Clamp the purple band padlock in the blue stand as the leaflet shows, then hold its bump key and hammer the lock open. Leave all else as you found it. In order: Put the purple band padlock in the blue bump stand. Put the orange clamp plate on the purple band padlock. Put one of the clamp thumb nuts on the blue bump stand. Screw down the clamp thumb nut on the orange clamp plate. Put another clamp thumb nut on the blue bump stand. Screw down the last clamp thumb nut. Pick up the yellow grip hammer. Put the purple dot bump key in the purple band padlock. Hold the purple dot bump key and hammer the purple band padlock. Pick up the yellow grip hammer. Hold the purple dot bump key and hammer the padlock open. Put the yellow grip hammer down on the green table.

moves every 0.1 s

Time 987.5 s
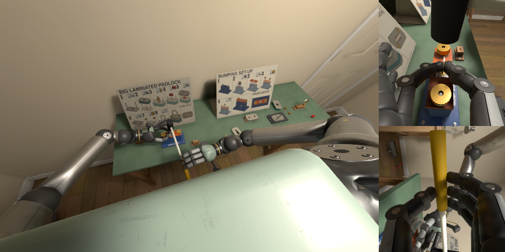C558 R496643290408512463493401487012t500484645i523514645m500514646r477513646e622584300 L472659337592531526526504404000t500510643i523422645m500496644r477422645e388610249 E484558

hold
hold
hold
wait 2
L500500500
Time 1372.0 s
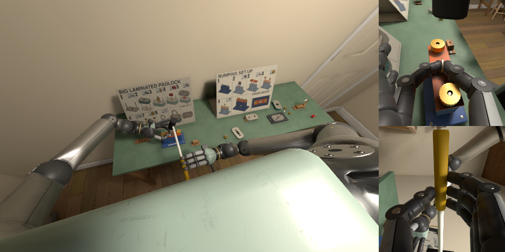C558 R496637289407485466521403485012t500483645i523514646m500513646r477511646e619592297 L472661338593536503502503400000t500508644i523422645m500495646r477423645e393603268 E484558

R483435494523503502500t500523489i500487494r500492497
R470437492521504505500
R481481494506501502500
R500533499490497497500e489515504
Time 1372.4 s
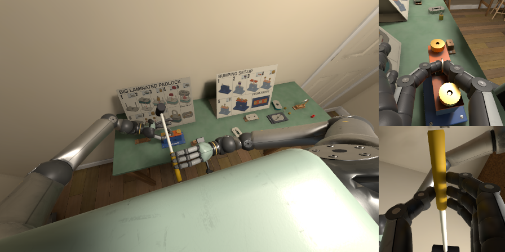C558 R489623287407489466523408468011t500483645i523514646m500513646r477512646e623584299 L473661338593536503502503400000t500508644i523422645m500495646r477423645e394603268 E484558

R516568506479495493500i500489496r500489495e484524503
R523582512475495491500e479531501
R525587515473494490500
R522553510483496494500
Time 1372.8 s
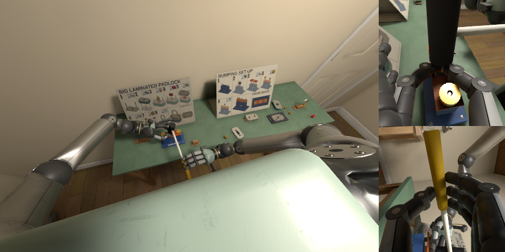C558 R498656292408487463512401505012t500483645i523511645m500513646r477516647e613597299 L472661338593536503502503400000t500508644i523422645m500495646r477423645e393603268 E484558

R515481500506501502500
R511429492522505507500i500494498r500483494
R505429490522505507500i500490496r500488496
R493483492505501501500i500487495r500491497
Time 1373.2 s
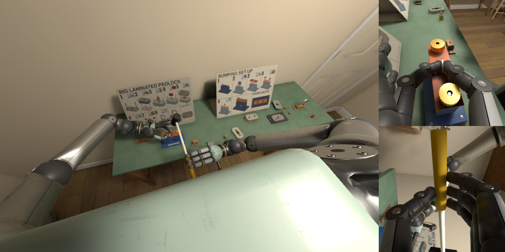C558 R502635290407489465519404481012t500483645i523514646m500513646r477512646e624584297 L472661338593536503502503400000t500508644i523422645m500495646r477423645e393603268 E484558

R484526497491498497500
R487527499
hold
R500500498500500500500
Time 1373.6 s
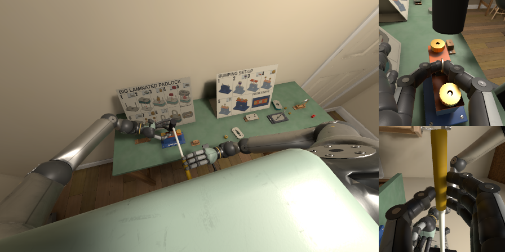C558 R498643289407488464516402491012t500483645i523514646m500513646r477512646e619591297 L473661338593536503502503400000t500508644i523422645m500495646r477423645e394603268 E484558

hold
hold
R498477498508502501500e507486502
R494454496515504503500e515474500
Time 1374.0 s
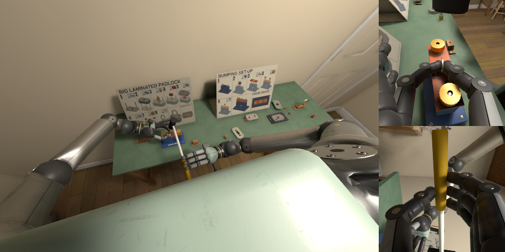C558 R497637289407489465517403484012t500483645i523514646m500513646r477512646e621589298 L472661338593536503502503400000t500508644i523422645m500495646r477423645e393603267 E484558

R481441494519505506500e511477502
R472445492518504506500
R482486495504501502500
R499533499490497497500
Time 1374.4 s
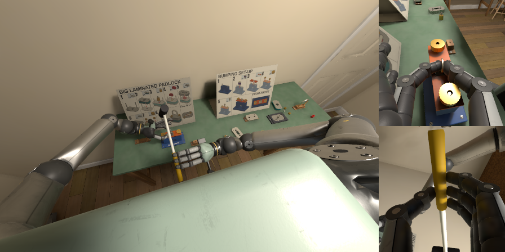C558 R490625287406490467521407471011t500483645i523514646m500513646r477512646e623584299 L473661338593536503502503400000t500508644i523422645m500495646r477423645e394603268 E484558

R514567506479495493500
R522581513475494491500
R524585515473494491500
R520556511482496494500
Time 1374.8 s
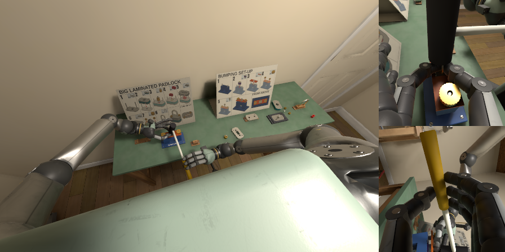C558 R499658292408488463510401508012t500483645i523509645m500513646r477517648e613598298 L472661338593536503502503400000t500508644i523422645m500495646r477423645e393603268 E484558

R514490501504501500500i500492497m500489496r500485494
R510436492520505505500i500497499r500479492e537454498
R506423489523506507500i500494497r500484493e537449495
R496466491510502503500i500487495r500491497
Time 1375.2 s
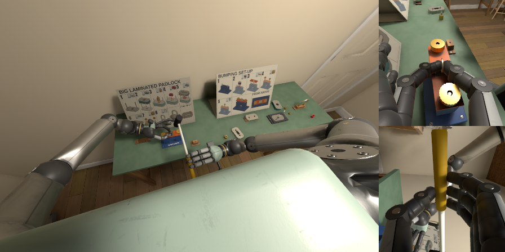C558 R502637290407490466516403484012t500483645i523514646m500513646r477512646e623585297 L472661338593536503502503400000t500508644i523422645m500495646r477423645e393603268 E484558

R486516495495498498500
R487524498492498498500t500523489r500489496
R494509499
hold
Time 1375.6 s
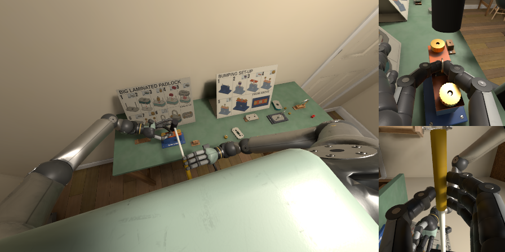C558 R499644289407489465514401492012t500483645i523514646m500513646r477512646e620590298 L473661338593536503502503400000t500508644i523422645m500495646r477423645e394603268 E484558

hold
hold
R499499500
hold
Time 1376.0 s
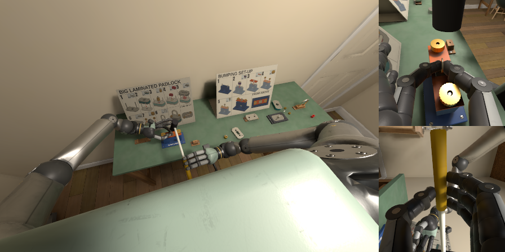C558 R498644289407489465514401492012t500483645i523514646m500513646r477512646e619590298 L472661338593536503502503400000t500508644i523422645m500495646r477423645e394603268 E484558

R499500500
R499500500
hold
hold
hold
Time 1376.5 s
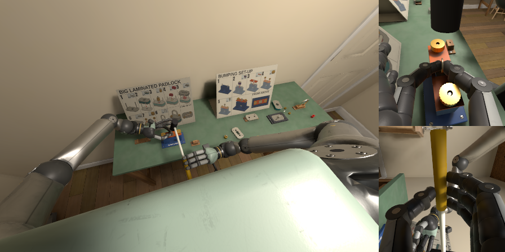C558 R498644290407489465514401492012t500483645i523514646m500513646r477512646e619590298 L472661338593536503502503400000t500508644i523422645m500495646r477423645e394603268 E484558

L499499500501503500500t500482490i500501501m500524487
L499499500501506500500t500484491m500520489
Lt500486493m500518491
Lt500487493m500516492
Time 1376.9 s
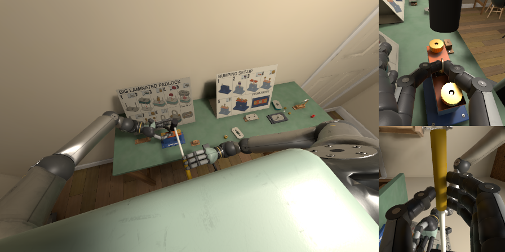C558 R498644290407489465514401492012t500483645i523514646m500513646r477512646e619590298 L472661338593536499497503400000t500509644i523422645m500495646r477423645e395601272 E484558

Lt500487494m500514493
Lt500488494m500513494
Lm500512494
Lt500489495
Lm500511495
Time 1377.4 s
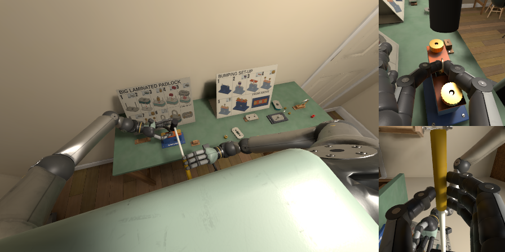C558 R498644290407489465514401492012t500483645i523514646m500513646r477512646e619590298 L472661338593536499497503400000t500509645i523423645m500494646r477423645e395601272 E484558

hold
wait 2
R496476497508501502500
R489450494516502503500
R473433492522503505500
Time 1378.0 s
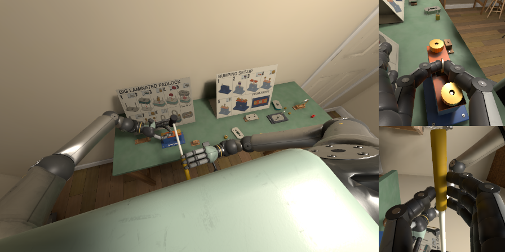C558 R496634289407491465516403481012t500483645i523514646m500513646r477512646e622585298 L472661338593536499497503400000t500509645i523423645m500494646r477423645e395601272 E484558

R463434491521504507500
R478479493507501503500e493504508
R500532498490498497500e489514505
R517568507479495493500
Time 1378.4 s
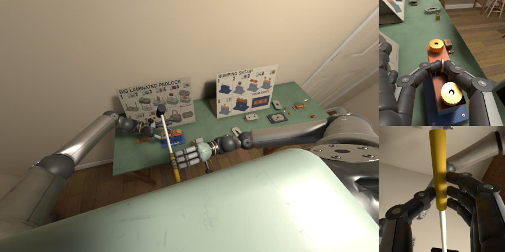C558 R488625287406492466518406471012t500483645i523514646m500513647r477512646e621585300 L473661338593536499497503400000t500509645i523423645m500494646r477423645e396601272 E484558

R526585513474494491500
R529590515472494490500
R525547509485497495500
R518474500508502502500i500490495r500487494
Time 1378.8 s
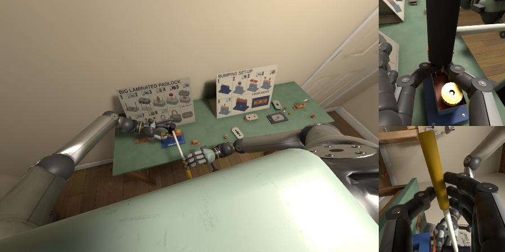C558 R499656292408489462509401505012t500484645i523511645m500513647r477516648e614596299 L472661338593536499497503400000t500509645i523423645m500494646r477423645e395601272 E484558

R513422493524505507500i500494497r500482493
R505437491520504506500i500488495r500489495
R489499493501500500500e495505505
R481534497489497497500e476530512
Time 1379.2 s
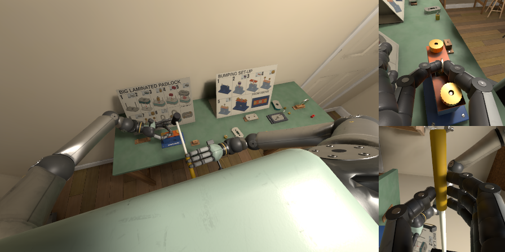C558 R500637290407492464514402484012t500484645i523514646m500513647r477513646e623584298 L472661339593536499497504400000t500509645i523423645m500494646r477423645e395601273 E484558

R487525499
hold
L499499499500500500500
hold
